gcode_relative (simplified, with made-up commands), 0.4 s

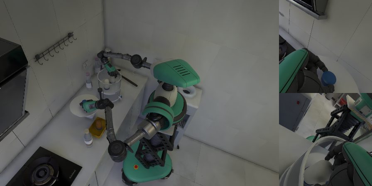R 526 -285 240, -1 0 -100, -97 25 1, 38, tips 15 10 125, 15 83 125, 7 44 74, -10 40 66, -21 39 59. L 544 167 345, 63 -52 -58, -63 -77 -1, 18, tips 14 -24 124, 15 -69 125, 6 -45 63, -10 -43 56, -22 -42 51. Base. Camera 21 874 1366, 13 -67 -73, -95 -30 11

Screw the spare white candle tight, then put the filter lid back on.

T1 G91 G1 X0.0 Y0.0 Z0.0 A0.0 B0.0 C0.0 S32.6
T1 M100 (thumb) 0.6 4.0 0.0
T1 M100 (index) 0.0 -4.9 0.0
T2 G91 G1 X0.0 Y0.0 Z0.0 A0.0 B0.0 C0.0 S2.3
